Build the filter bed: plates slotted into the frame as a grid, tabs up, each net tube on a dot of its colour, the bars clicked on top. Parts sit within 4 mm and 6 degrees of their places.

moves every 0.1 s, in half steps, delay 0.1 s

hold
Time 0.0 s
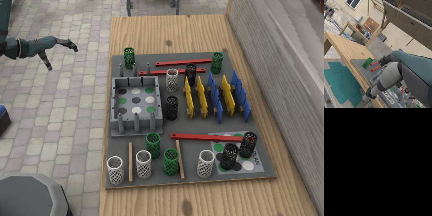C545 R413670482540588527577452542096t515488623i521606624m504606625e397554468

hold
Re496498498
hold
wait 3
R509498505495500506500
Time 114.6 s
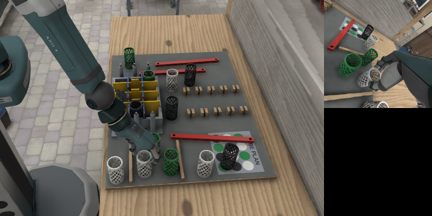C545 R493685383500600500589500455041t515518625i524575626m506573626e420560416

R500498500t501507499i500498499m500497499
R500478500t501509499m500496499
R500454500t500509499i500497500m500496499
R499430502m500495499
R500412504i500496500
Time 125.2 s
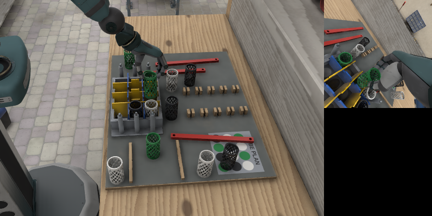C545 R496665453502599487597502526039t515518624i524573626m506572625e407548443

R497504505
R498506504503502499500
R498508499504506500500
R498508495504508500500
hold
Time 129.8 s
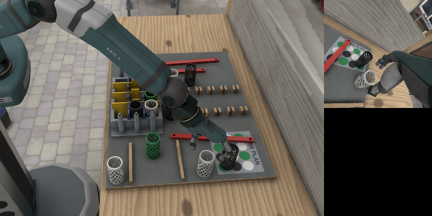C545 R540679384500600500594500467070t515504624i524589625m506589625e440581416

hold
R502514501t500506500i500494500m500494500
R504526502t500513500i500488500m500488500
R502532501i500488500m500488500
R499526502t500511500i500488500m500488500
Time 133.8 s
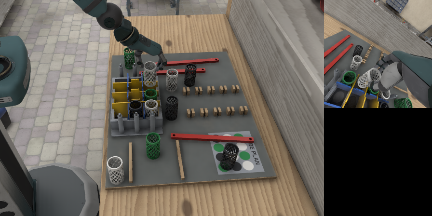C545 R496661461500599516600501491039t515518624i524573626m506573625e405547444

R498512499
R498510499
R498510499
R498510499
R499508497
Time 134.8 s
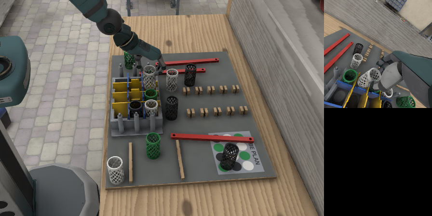C545 R495665461500599517599502490039t515518624i524573626m506573625e407548445

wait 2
R500498500
R500488500
R500478500
R498474499
R498476499
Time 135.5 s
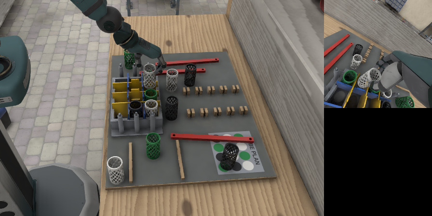C545 R495663461500599517599502490039t515518624i524573626m506573625e406547444

R500486500
hold
hold
hold
R500502500
R502506501
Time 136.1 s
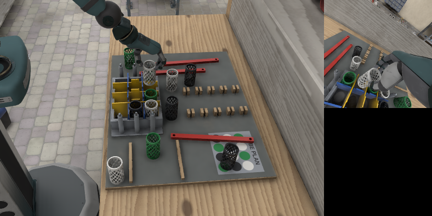C545 R495660461500599517599502490039t515518624i524573626m506573625e403546444

R502510501
R502510501501502498500
R500510500
R500498500500500500500
hold
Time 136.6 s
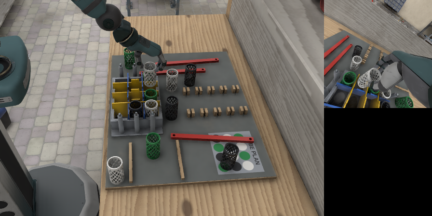C545 R495662461501598517599501489039t515518624i524573626m506573625e405547444

hold
hold
hold
hold
R500496500
R500492500
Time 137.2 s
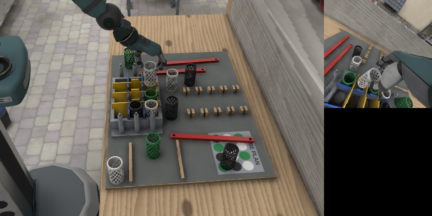C545 R495661461500599517599501489039t515518624i524573626m506573625e405547444

R500492500
hold
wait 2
R500502500
R500506500
R501510498
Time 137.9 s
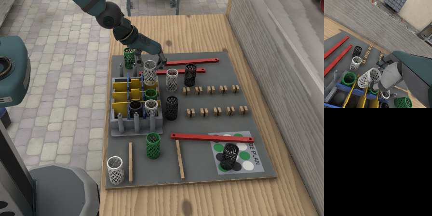C545 R495660461500599517599501489039t515518624i524573626m506573625e404547444

R501512498
R498512499
R498512499
R498512499
R498512499
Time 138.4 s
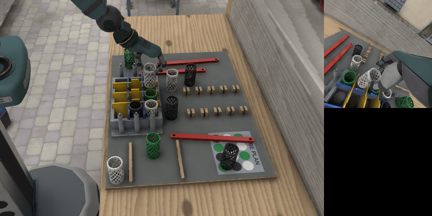C545 R495663461500599517599501489039t515518624i524573626m506573625e406548444

R502494501
hold
R500494500
hold
hold
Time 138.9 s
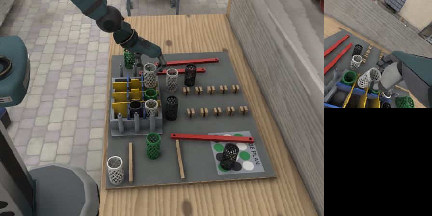C545 R495663461500599517599501489039t515518624i524573626m506573625e406548445

hold
R500488500
R500478500
R500482500
hold
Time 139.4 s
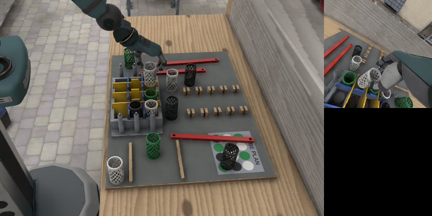C545 R495661461501599517599501489039t515518624i524573626m506573625e404547444

hold
hold
hold
R500504500
R500508500m500497500
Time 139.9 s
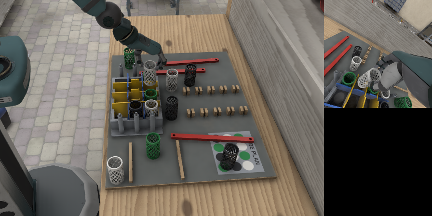C545 R495660461501599517599501489039t515518624i524573626m506573625e404547444

R500512500
R500512500
R500512500
R498510499
R497510501
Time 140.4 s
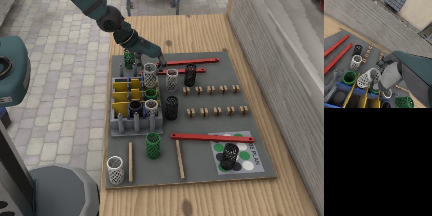C545 R495663461500599517599501489039t515518624i524573626m506573626e406547444

R497510501
R497510496
R499506493
R498506495498498499500
R497508501496494498500
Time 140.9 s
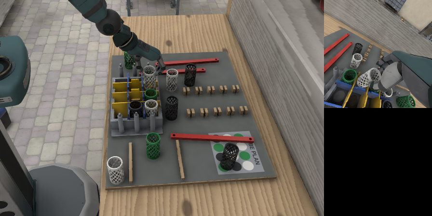C545 R495666460501599517599501489039t515518624i524573626m506573626e407548445

R498508504496492500500
R498506504
hold
hold
R501502503496496498500
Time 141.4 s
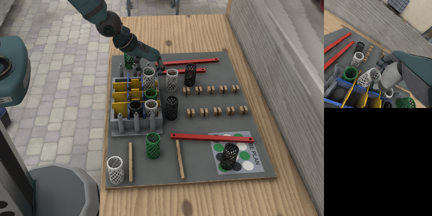C545 R494667461500599514600501493039t515518624i524573626m506573626e408549445

R501506507494490499500
R500508509492486498500
R499510511490484497500
R497514510490484497500
R497522510492486498500
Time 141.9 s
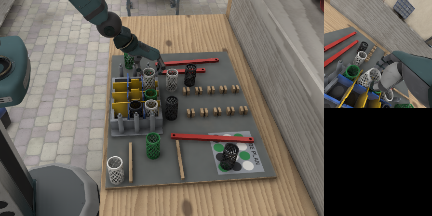C545 R494669462501600508600499504039t515518624i524573626m506573626e409549446

R500534509494490499500
R502544505496494500500
R504544502
R502534501
R500518500
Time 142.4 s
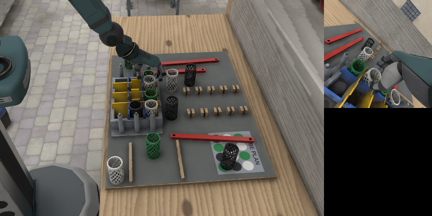C545 R495679464501600503599499511039t515518624i524573626m506573626e416553447

hold
R500500500500500500500
hold
Rt501506499i500497499m500498499
R500498500t500502500i500499500m500499500
Rt500499500i500501500m500501500
R500496500t500497500i500503500m500503500
R501490498t500495500i500505500m500505500
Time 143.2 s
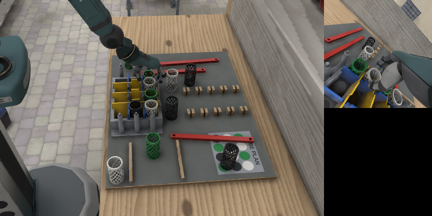C545 R495680464501600503599499511042t515517624i524574626m506574626e418554448

R498472495t500484500i500516500m500517500
R496456487500502500500t500488500m500514500
R488456458500510500500i499510499m500510499
R481464427500516500500
R477480405499520502500
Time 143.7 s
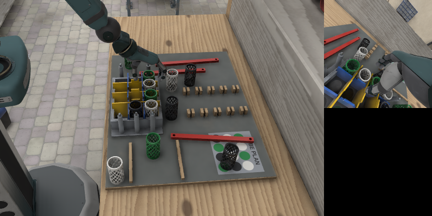C545 R493672457501600503600499506070t515504624i524589625m506589625e412550445

R474494397497522501500
R475500395497522501500
R474500392497524501500
R473500390499526502500
R472500392497524501500
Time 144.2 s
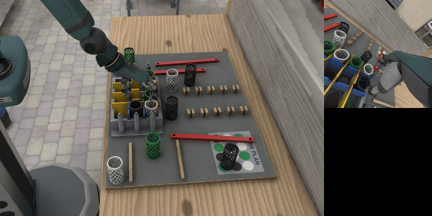C545 R486670431501600502599499485071t515504624i523590625m506589625e405547437

R472502392497524501500
R472502392497526501500
R471500389499526502500
R471500389499526502500
R471500389497524501500
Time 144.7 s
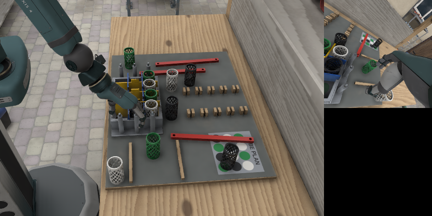C545 R479670404501600502593500462071t515504624i523590625m506589625e402546430

R473502390497524501500
R473516399497522501500
R477532412499518502500
R484540443499512502500
R491538473
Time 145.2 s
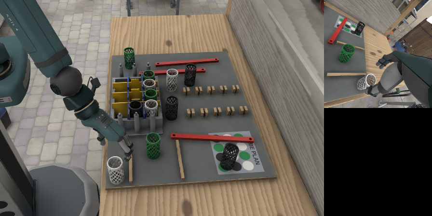C545 R473674379500600501584501445071t515504624i523590625m506589625e403549420

R494524490
hold
hold
hold
R502514501t501507500i500492500m500494500
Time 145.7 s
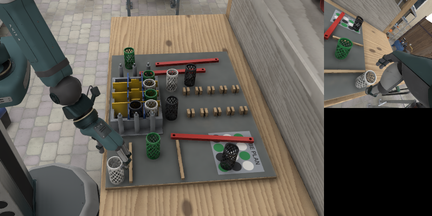C545 R472678377500600500583500444071t515504624i523590625m506589625e406551417

R504528502t501513500i500486500m500488500
R502532501t500513500i500486500m500488500
R500526500t500512500i500488500m500488500
R500514500t500509500i500496500m500495500
R500504500t500502500i500496500m500495500
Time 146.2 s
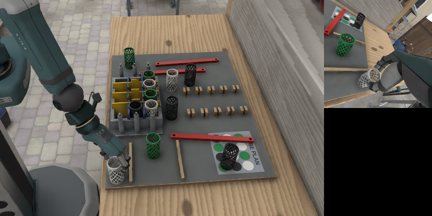C545 R472685378500600500583500444042t515518624i524574625m506575625e411554414

Rt500499500i500499500m501500500
R500498500t500503499i500498500m500498499
R500476500t500506499i500498500
R500450500t501508499i500496500m500496499
R499422502i500495499
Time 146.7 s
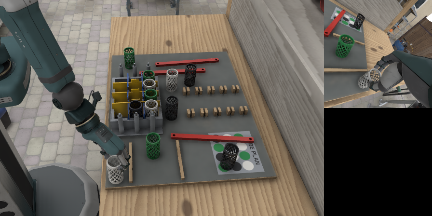C545 R472681377500600500583500444040t515519624i524573625m506574625e410554415

R502404505500498500500
R505400521499492502500t500508499m500496499
R510408543500486504500
R516434571499478506500
R520462593498470508500
